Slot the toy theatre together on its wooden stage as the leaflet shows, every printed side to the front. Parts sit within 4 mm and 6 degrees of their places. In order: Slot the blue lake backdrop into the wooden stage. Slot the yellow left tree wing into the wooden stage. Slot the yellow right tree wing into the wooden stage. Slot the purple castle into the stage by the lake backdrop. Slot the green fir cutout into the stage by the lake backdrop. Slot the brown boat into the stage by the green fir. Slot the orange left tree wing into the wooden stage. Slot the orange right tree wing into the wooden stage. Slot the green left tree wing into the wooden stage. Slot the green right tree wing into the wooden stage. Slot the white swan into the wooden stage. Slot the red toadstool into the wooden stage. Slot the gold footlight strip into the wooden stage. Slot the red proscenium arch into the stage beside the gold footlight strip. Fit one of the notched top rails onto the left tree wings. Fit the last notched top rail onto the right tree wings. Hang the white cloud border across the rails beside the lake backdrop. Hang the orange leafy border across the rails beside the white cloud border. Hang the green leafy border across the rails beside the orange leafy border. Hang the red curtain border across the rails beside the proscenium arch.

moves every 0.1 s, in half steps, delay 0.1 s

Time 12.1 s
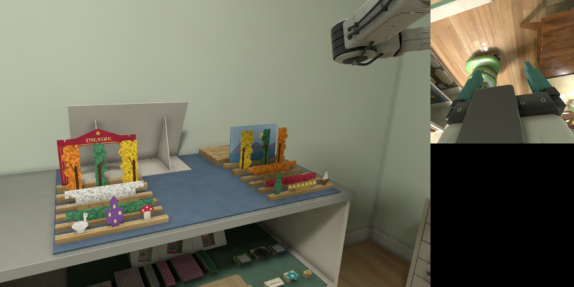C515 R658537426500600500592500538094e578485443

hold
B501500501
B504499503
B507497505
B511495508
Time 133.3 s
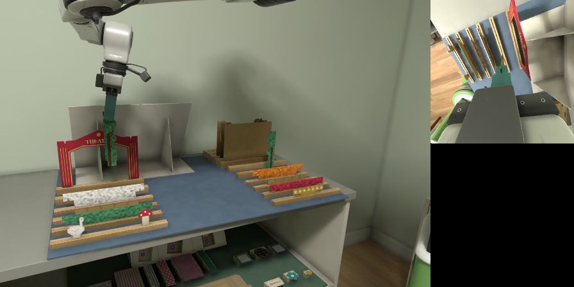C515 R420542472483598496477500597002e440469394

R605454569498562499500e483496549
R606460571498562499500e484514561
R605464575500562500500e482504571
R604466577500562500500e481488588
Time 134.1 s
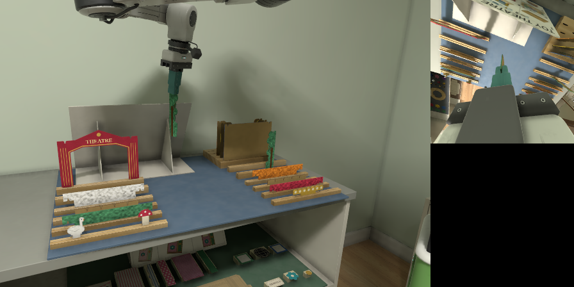C515 R464525503487599511563500577002e433466423

R597472587500564500500e511486619
R596474589501564498500e522488619
R595476591501564498500e530486619
R593476592500564500500e537486615
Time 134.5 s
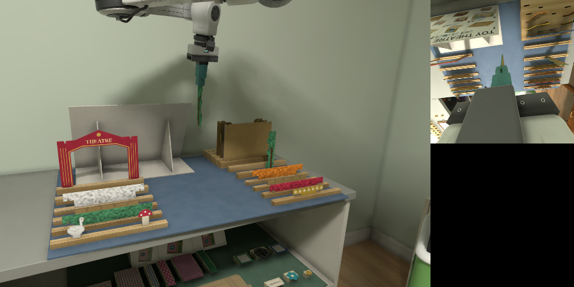C515 R484520521493599515592500540002e436463449

R592478593500566500500e545486612
R591480595503566499500e550492603
R588482598503564499500e558494600
R585484599500564500500e566498597
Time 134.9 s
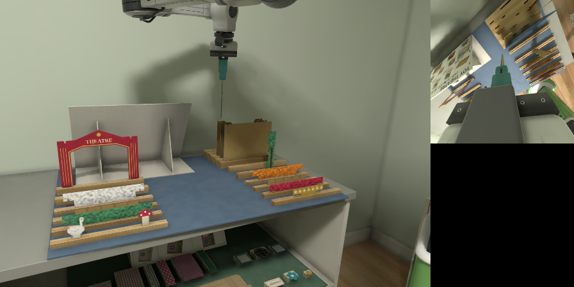C515 R507515543502599516599500487002e448459478

R584490601500564500500e574498594
R582494602503564499500e581500589
R579502603503564499500e588504583
R576510606502564501500
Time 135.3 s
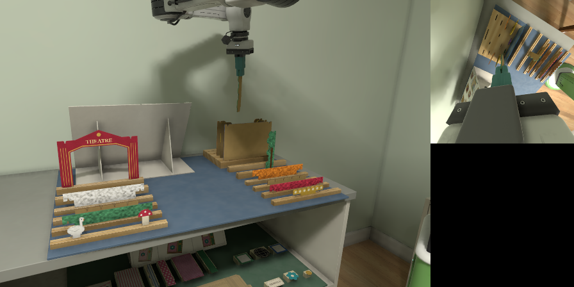C515 R522513562509599514585499448002e461459494

R570522603502562501500
R562542593503556499500
R549566577503546499500
R528590550502528501500
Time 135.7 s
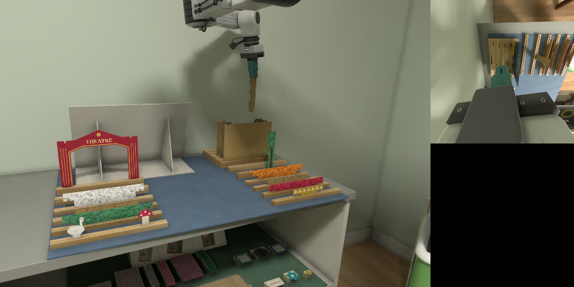C515 R538518583515599508554499416002e484463509

R512606523502512501500e542548510
R499618506e522554499
R496618500e519558496
R496596498
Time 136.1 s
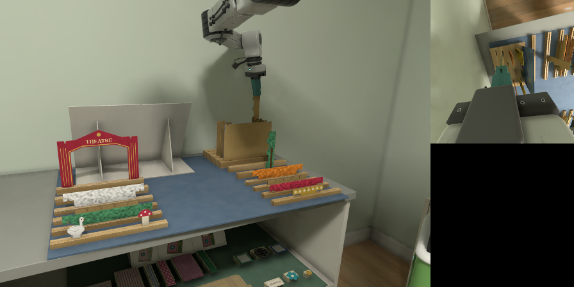C515 R542539590516599507542499409002e496473513

R498562499
R498534499
R500516500
R500506500
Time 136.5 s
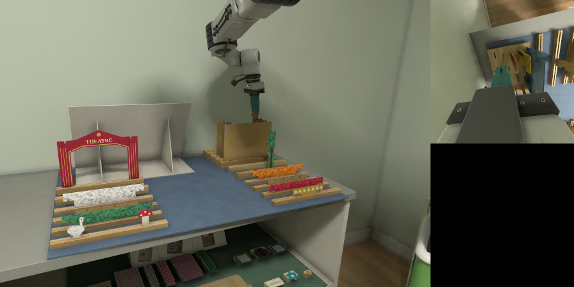C515 R542554590516598507542500409002e499481512

hold
hold
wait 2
R498512499
R498526499
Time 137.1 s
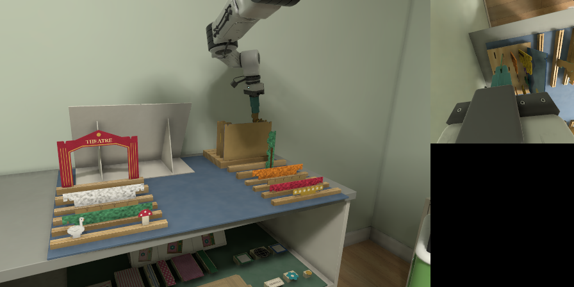C515 R542555590516598507542500409002e500481512

R498530499501502503500
R500524500
R501522498500500500500
R500524500
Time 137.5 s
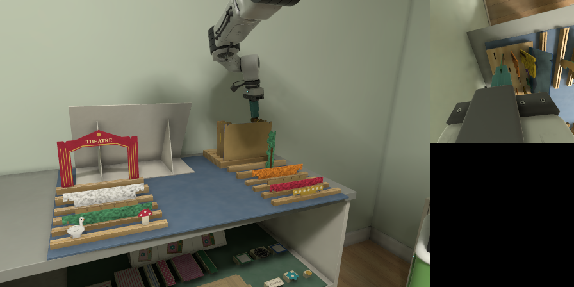C515 R541561590515599507541500409002e502484512

R500524500
R500524500
R500514500
hold
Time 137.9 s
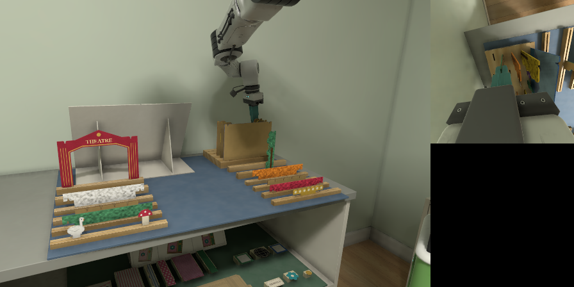C515 R541565590516599507541500409002e504486511

hold
R500500500500500500510
hold
hold
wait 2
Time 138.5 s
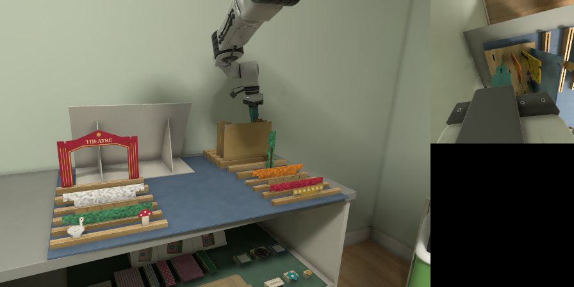C515 R541566590516599507541500409002e504487511

hold
hold
hold
hold
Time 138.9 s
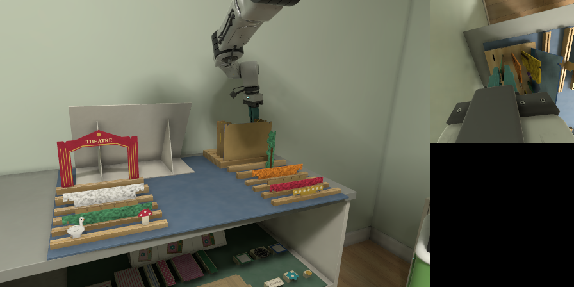C515 R541566590515599507541500409012e504487511

R501478498
R501456498
R500440496
R503438484499500502500e462464501
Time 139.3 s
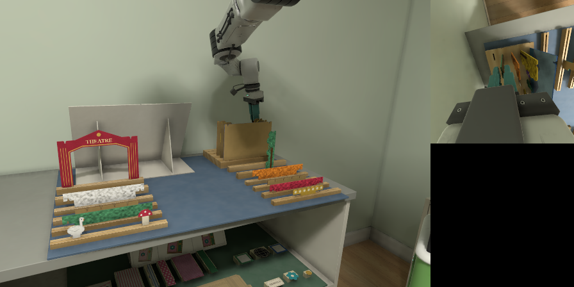C515 R542560590515599507542500409012e500484512

R508446453498500504500
R515460421498500505500
R519476397498500505500
R521486384495500506500e438490472
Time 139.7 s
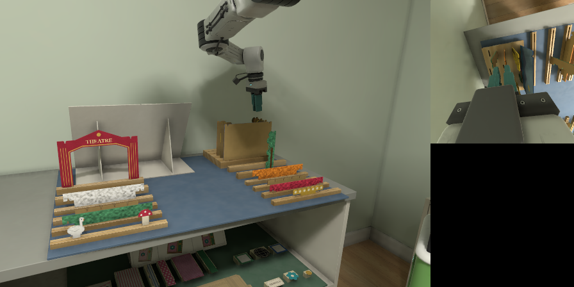C515 R543551581513599507542501409012e490479509

R522496376495500506500e450494475
R524502377495500506500e459502475
R524506377495500506500e468504479
R523506379495500506500e478500486
